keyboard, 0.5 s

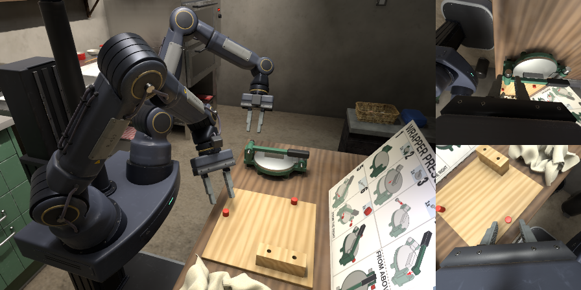R 6 503 594, 25 82 -52, -89 -1 -45, 46. L 123 449 896, -15 82 -55, 96 0 -27, 27. Base. Camera 562, -1 50 87, 100 1 0

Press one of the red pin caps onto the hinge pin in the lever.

R> d7 f28 s17
